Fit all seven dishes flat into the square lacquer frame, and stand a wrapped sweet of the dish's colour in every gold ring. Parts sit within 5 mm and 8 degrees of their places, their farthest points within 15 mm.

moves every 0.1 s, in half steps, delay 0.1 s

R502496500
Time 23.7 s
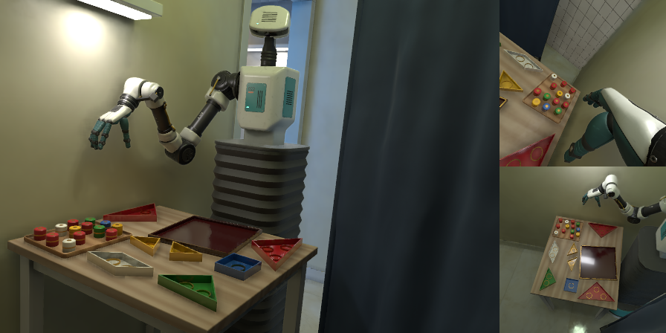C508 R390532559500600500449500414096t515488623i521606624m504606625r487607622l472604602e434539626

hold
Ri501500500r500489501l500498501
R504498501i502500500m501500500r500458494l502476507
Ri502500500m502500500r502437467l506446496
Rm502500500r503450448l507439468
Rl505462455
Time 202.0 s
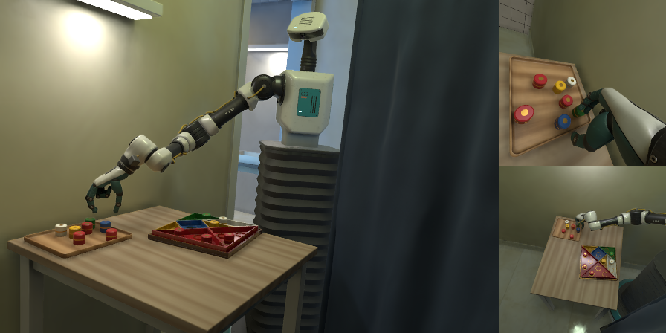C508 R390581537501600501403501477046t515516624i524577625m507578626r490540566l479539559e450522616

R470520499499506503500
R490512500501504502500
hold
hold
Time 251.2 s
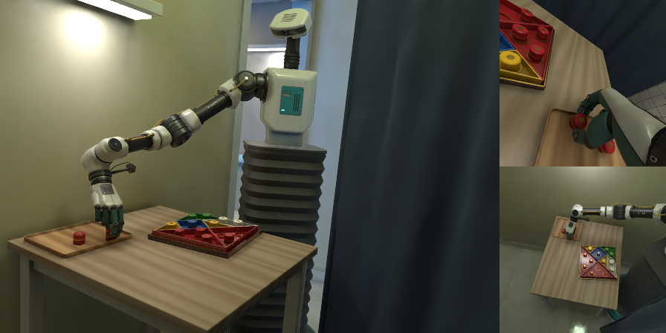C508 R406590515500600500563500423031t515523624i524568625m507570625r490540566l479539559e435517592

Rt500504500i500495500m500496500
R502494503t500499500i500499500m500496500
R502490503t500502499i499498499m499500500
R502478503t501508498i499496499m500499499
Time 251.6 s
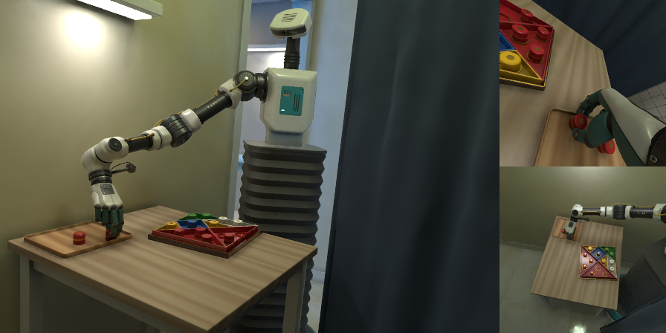C508 R406590515500600500564500423028t515524625i524566626m506567625r490540566l479539559e435517592

R506464501t501513498i499495499m500497499r500500497l501501498
R517446500t501513497i499494498m500495498
R536436500500496500500i499493498r500500497l501500497
R568444497500494500500i499492498m500494498r500500497l500500498
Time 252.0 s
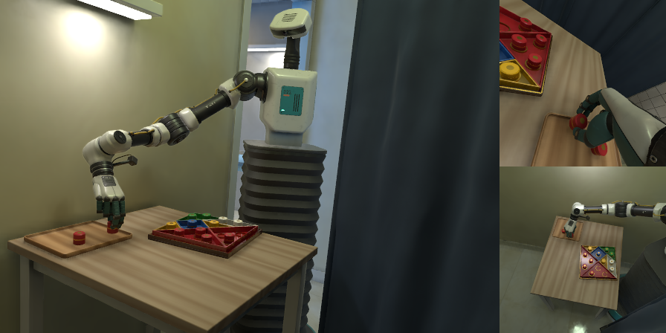C508 R408582515500600500564500423025t515527624i524566625m506567625r490540563l479540557e432516597

R593462495499492498500l500500498
R609480494499492498500r500500497l500500498
R609488494500492500500
R610494498500494500500i499493498r500501497l500501498
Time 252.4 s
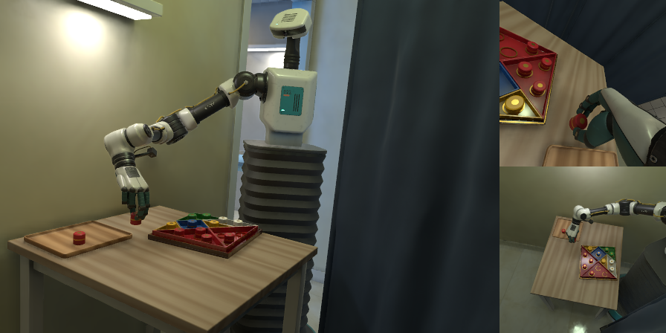C508 R427575513500600500568500427025t515526624i524565625m506566625r490540560l479540555e429516605

R607496505
R607498515r499501498l500501498
R607498522501504497500
R605498533501510497500
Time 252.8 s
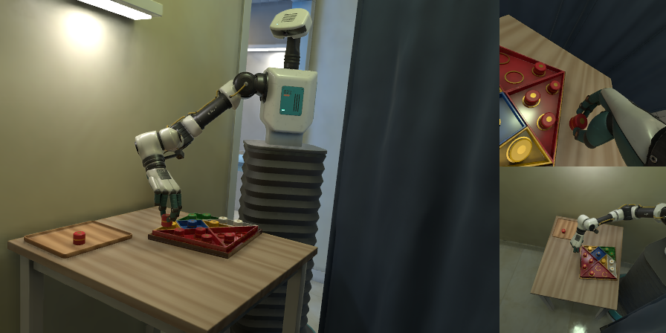C508 R449575515500600500569500428025t515526624i524565625m507566625r490541557l478541552e434524610

R601498542500514500500r500501499l500501499
R598498552500518500500
R592498561500522500500
R585504568500526500500
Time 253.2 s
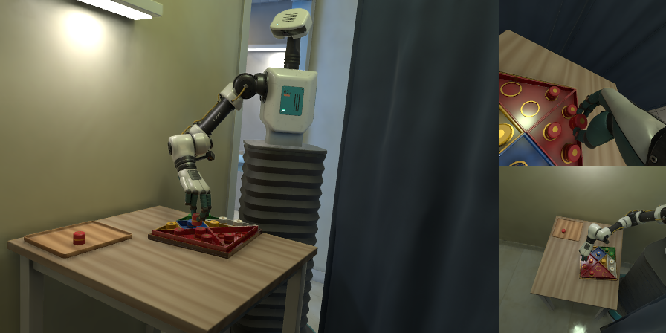C508 R470575524500600500560500420025t515526624i524565625m507566625r490542556l478542551e442534619

R578510568500528500500
R563526561500526500500
R548540550500520500500
R528546527501512502500
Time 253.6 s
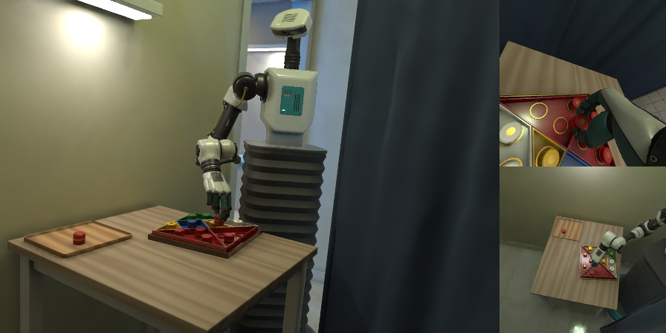C508 R484579538500600499544499410025t515526624i524565625m507566625r490542556l478542551e463545635

R510538508
R502522499
R501508497
hold
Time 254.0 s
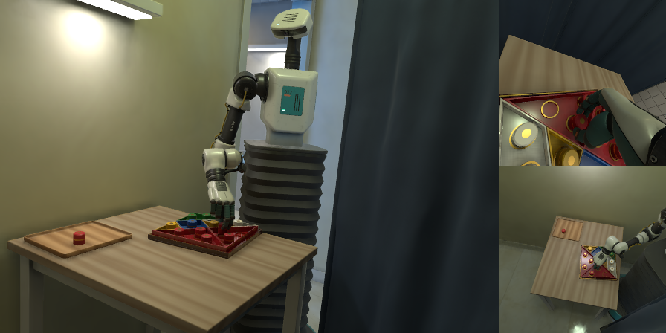C508 R487586540500600500541500409025t515526624i524565625m507566625r490542556l478542551e473548640

hold
hold
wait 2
R501500497
R499500496
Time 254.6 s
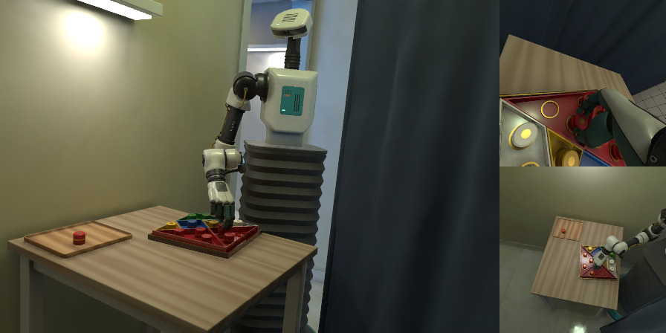C508 R487586540500600500541500409025t515526624i524565625m507566625r490542556l478542551e474548640

R501498497
hold
hold
R504500499
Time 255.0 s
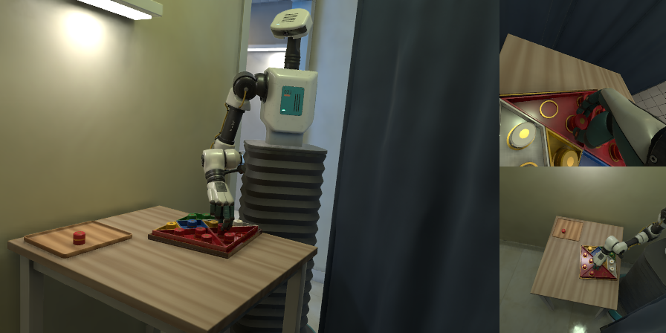C508 R486586540500600500541500409025t515526624i524565625m507566625r490542556l478542551e473548639

R506504498
R504508499
R503508501
R503506501
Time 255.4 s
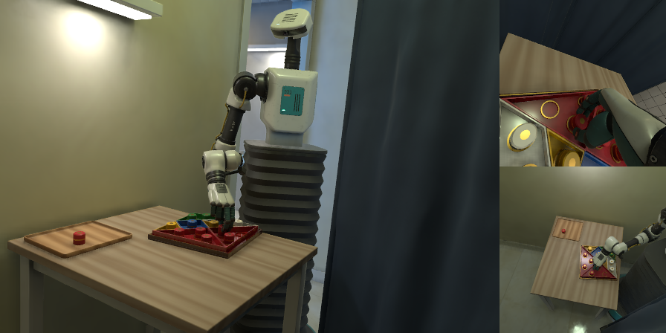C508 R487588540500600500541500409025t515526624i524565625m507566625r490542556l478542551e474548640

R504502499
hold
R505498497
hold
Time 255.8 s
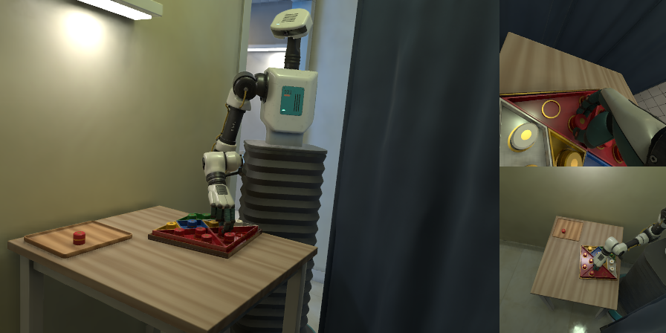C508 R487589540500600500541500409025t515526624i524565625m507566625r490542556l478542551e475548640

hold
hold
hold
R503496501t501506499i499497499m500498499
Rt500499500i500499500m500499500
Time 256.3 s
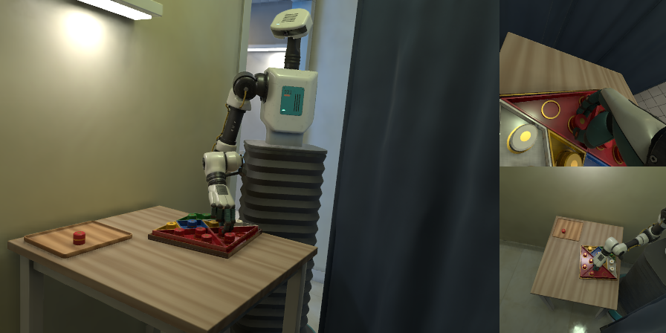C508 R487589539500600500541500409025t515526624i524565625m507566625r490542556l478542551e476549639

Rt500498500i500502500m500502500
R502494499t500496500i500504500m500504500
R502480499t500491500i500513500m500511500r500499502l500499501
R497466495i500511500m500509500l500500503
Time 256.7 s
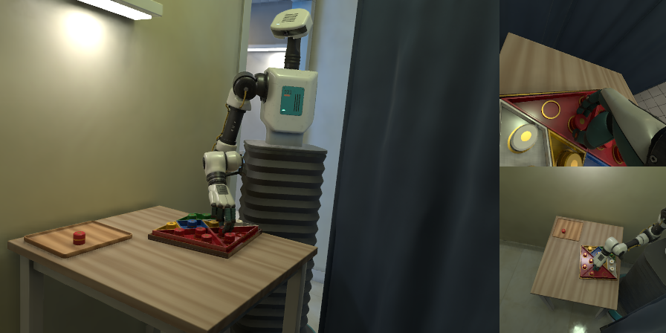C508 R487588540500600500541500409032t514522624i524568625m507570625r490542556l478542551e475549639

R471458479500506500500t500495500r500499506l500499504
R444460461502510499500r500499504
R421472445502514499500l501498504
R408484439500518500500t501501500r500500502
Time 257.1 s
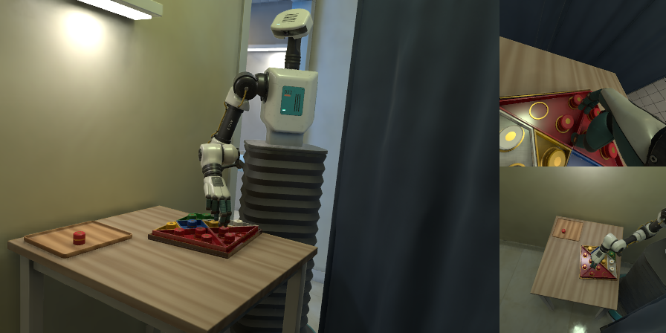C508 R482581536500600500538500407047t514516624i524578625m507577625r490540561l478541555e465546635

R405492439500518500500r500500502l501499503
R405496441500518500500r500500502
R401498444498518501500r500500502l500500502
R399498448498520501500r500500502l500500501
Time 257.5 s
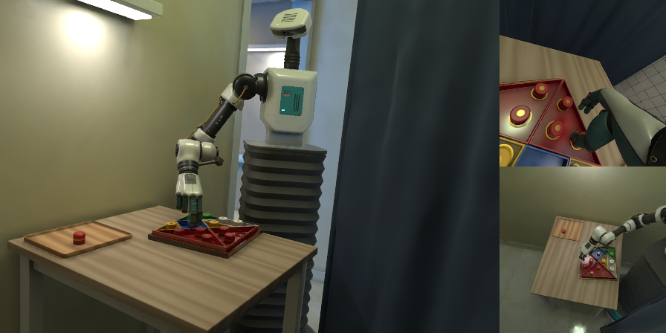C508 R461579523501600501526501403046t515516624i524578625m507577625r490540564l479539559e446537625

R398498453498520501500
R396496457499520503500
R392496462499518503500
R393496466500518500500
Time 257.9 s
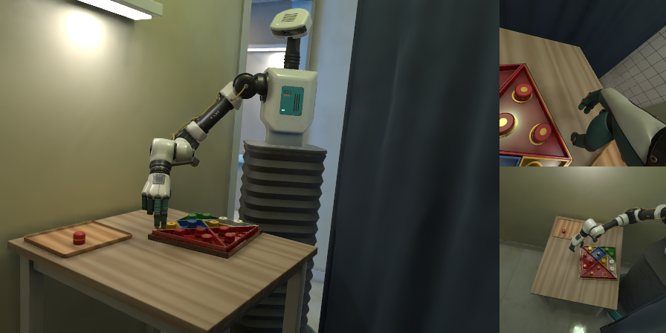C508 R439579513501600500512500401046t515516624i524578625m507577625r490540566l479539560e438530616

R392498472500520500500
R389498476498520501500
R388498482499520503500
R389498486499518503500
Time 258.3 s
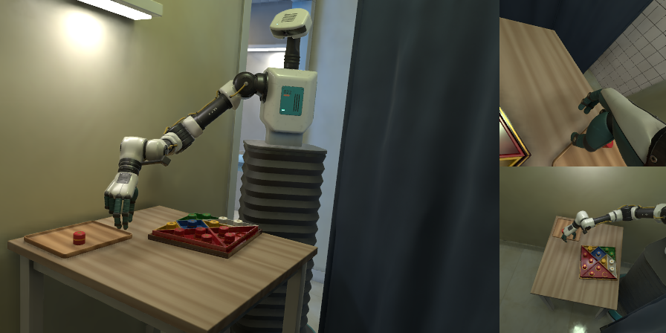C508 R416579506501600500498500400046t515516624i524578625m507577625r490540566l479539560e435524608

R394504487499518503500
R407512491500516500500
R436520495500512500500
R462520497499508503500
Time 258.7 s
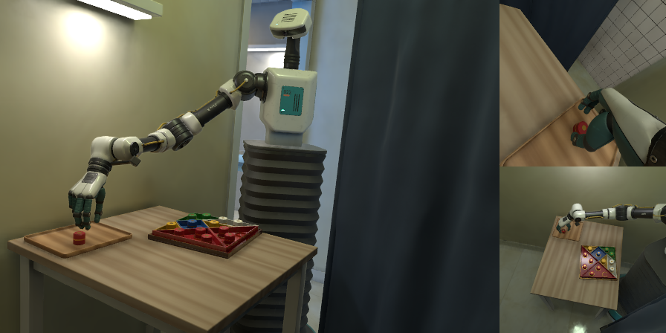C508 R393581503501600500485501401046t515516624i524578625m507577625r490540566l479539560e436520595

R486514500
hold
R503496505
hold
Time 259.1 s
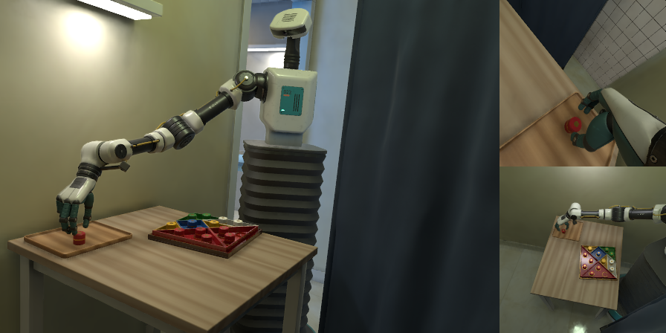C508 R387585502500600500482500402046t515516624i524578625m507577625r490540566l479539560e438518589

hold
hold
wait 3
R504492507
hold
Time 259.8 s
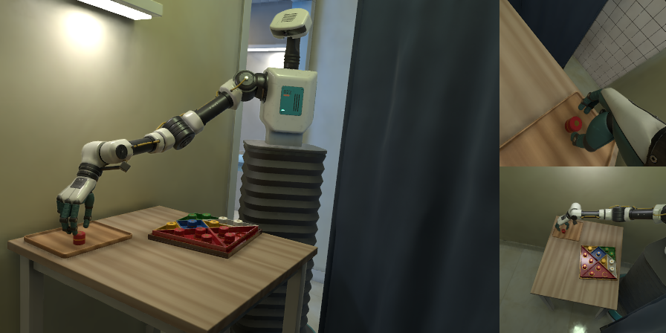C508 R387585503500600500482500402046t515516624i524578625m507577625r490540566l479539560e438518589

hold
R504496502
hold
R504502502t500505500i500495500m500496500
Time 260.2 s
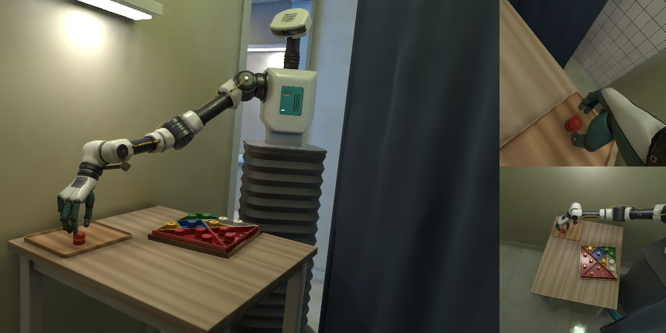C508 R387584503500600500482500402046t515516624i524578625m507577625r490540566l479539560e437519590

R502514503
R502524503t500505500i500495500m500496500
R502520503t500504500i500494500m500496500
R505510504t500504500i500495500m500496500
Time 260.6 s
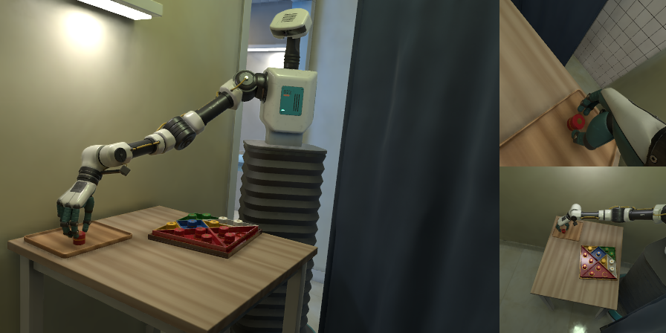C508 R387589503500600500482500402036t515521624i524572625m507573625r490540566l479539560e439519588

R504500502t500504500i500494500m500496500
Rt500504500i500494500m500496500
Rt500504500i499494500m500496501
Rt500499500i499500500m500496501
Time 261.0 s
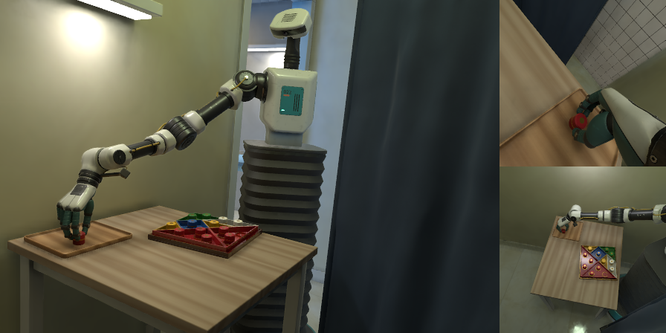C508 R387590503500600500482500402028t515525625i524566626m507568625r490540566l479539560e440518586

R503492505t500502499i499497499m499500500
R503486505t500507499i500495499m500499499l500500499
R502474503t501511498i500494499m500498498r500500497l501500497
R509458503500498500500
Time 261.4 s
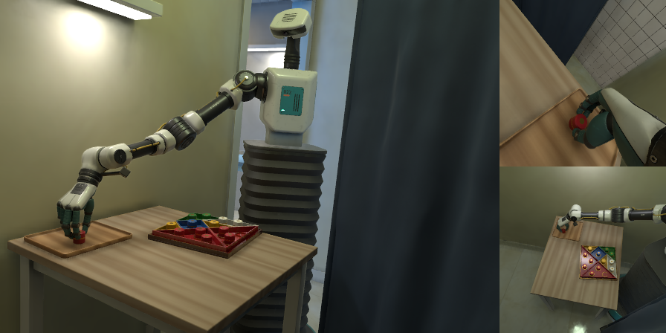C508 R387589503500600500482500402026t515525625i524565626m506567625r490540566l479539559e439519587

R524440503500494500500t501510498i499493499m500496499r500500497
R548436506500488500500i499493498r500500497l501500498
R578448508500480500500t501511498m500495499l500500498
R600468509499474498500t501513497i498493497m500495498r500500497l500500498
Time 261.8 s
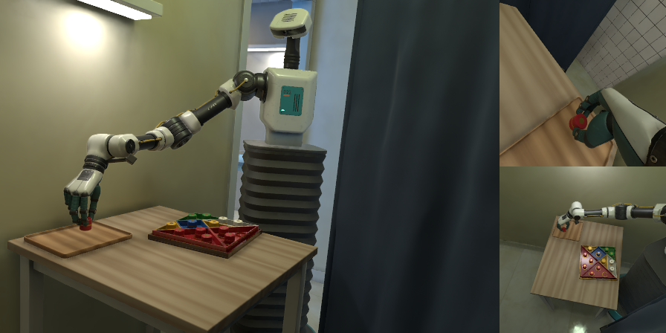C508 R394578504500600500488500401025t515525625i525565626m506567625r490540562l479539556e434519596

R610482510499472498500i498493498r500500497l500500498
R613492510499470498500l500501498
R612496511502470499500r500501498l500501498
R611498514502470499500i499492498l500501498
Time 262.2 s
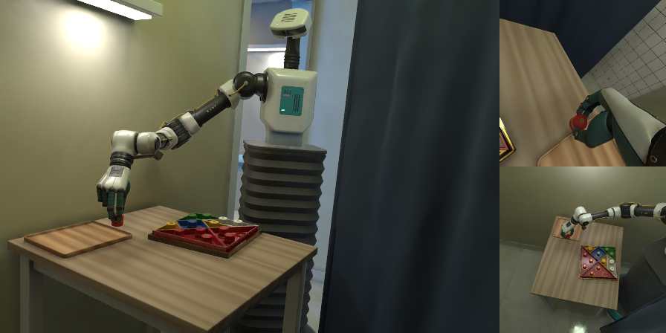C508 R416575506500600500508500400025t515526625i524565626m506566625r490540559l479540553e432521607

R611498517499470498500
R608498521499470498500t502513497r499501499l500501499
R607496526500468500500
R605496530502468499500
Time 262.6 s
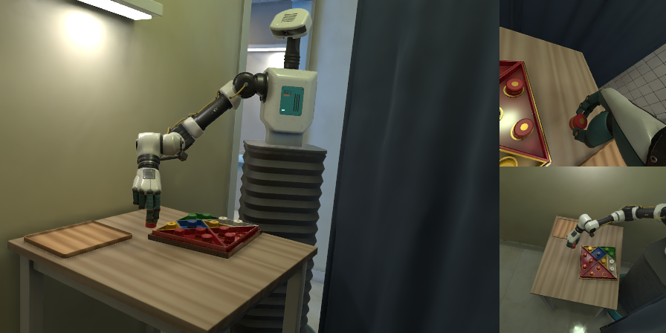C508 R439575509500600500530500405025t515526625i524565626m507566625r490541557l478541551e435526612

R604498536502468499500r500501499
R603498541500466500500
R602496547499466498500
R597496550501468497500
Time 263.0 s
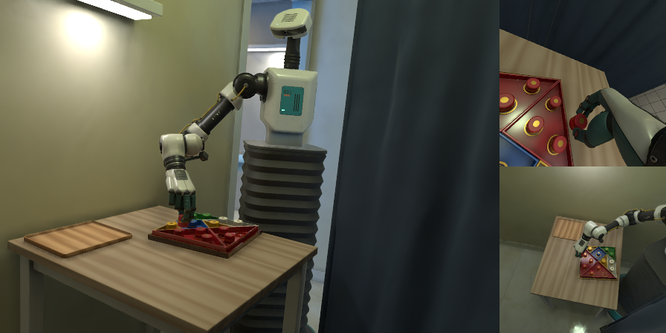C508 R461575517499600500552500415025t515526625i524565626m507566625r490542556l478541551e441532616

R595498554502468499500
R593498558500466500500
R591498564500466500500
R589498567502466499500
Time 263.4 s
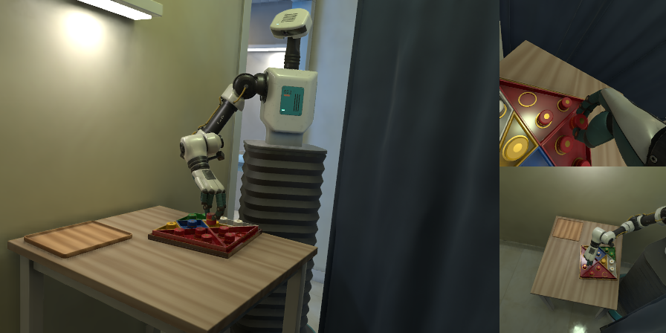C508 R480575529500600499571500429025t515526625i524565626m507566625r490542556l478541551e450539621

R588504569502466499500
R580514564500470500500
R566532554500474500500
R549542540502480499500
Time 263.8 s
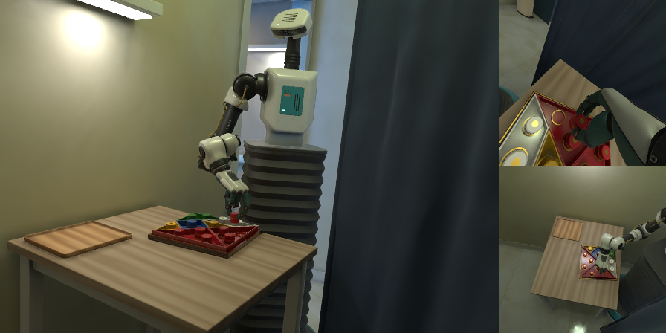C508 R497577543500600499585500447025t515526625i524565626m507566625r490542556l478541551e466547629

R525544519
R509534506
R500516500
hold
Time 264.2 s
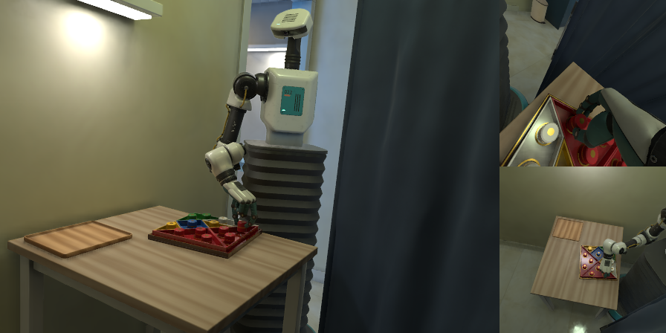C508 R502585547501600500588500453025t515526625i524565626m507566625r490542556l478541551e477550633

R502498499
hold
hold
hold
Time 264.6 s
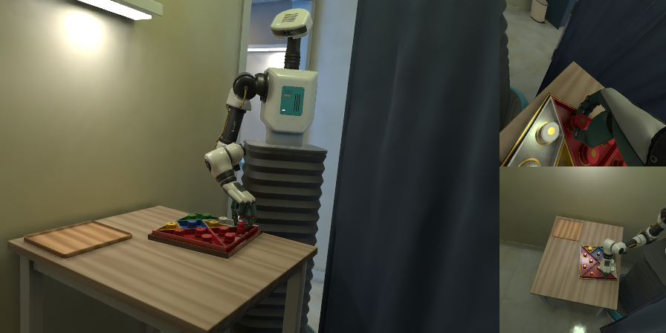C508 R502586547501600500588500453025t515526625i524565626m507566625r490542556l478541551e477550633

hold
R502498499
R501500497
hold
R501500497
hold
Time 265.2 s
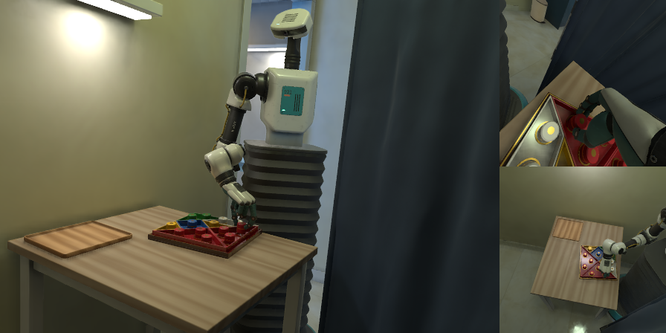C508 R501586547501600500588500453025t515526625i524565626m507566625r490542556l478541551e476550633

hold
hold
R504500499
R504506499499500503500
R504510499
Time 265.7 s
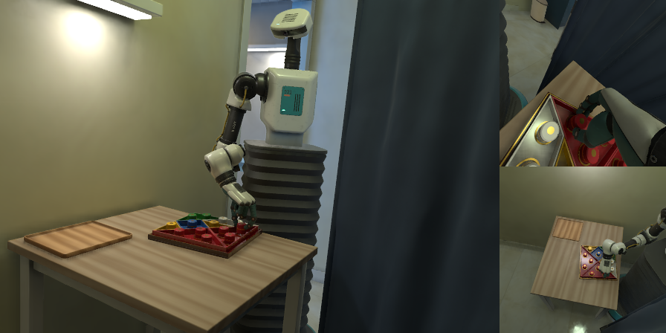C508 R501587547500600500588500453025t515526625i524565626m507566625r490542556l478541551e477550633

R504510499
hold
R504502499
hold
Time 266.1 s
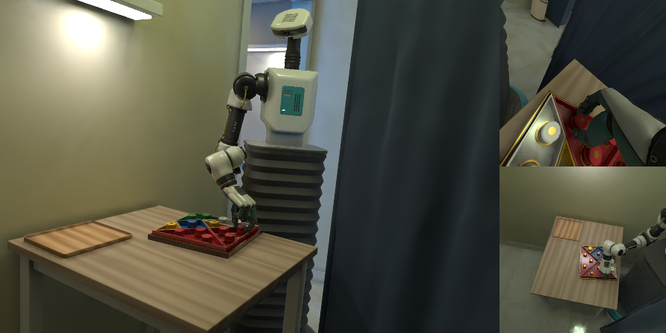C508 R502589546500600500588500453025t515526625i524565626m507566625r490542556l478541551e479550633

R504498499
hold
hold
Rt501510498i499495499m500496499r500501499
R502496499t500503500i500498500m500499500r500501500
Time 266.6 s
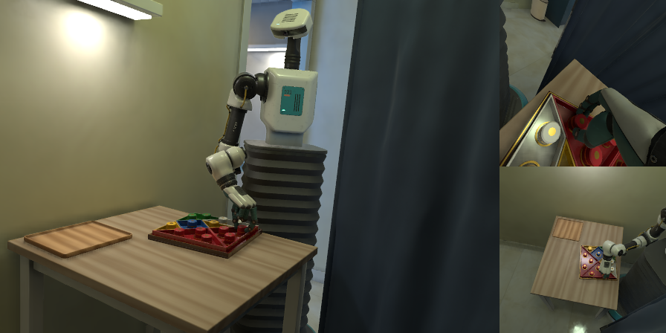C508 R502589546499600500588500453025t515526625i524565626m507566625r490542556l478541551e479550633

Rt500499500i500501500m500501500r500499500
R502494499t500497500i500503500m500503500r500499500
R502482499t500495500i500505500m500505500
R502464499t500490499i499514499m500511500r500500503l500500503
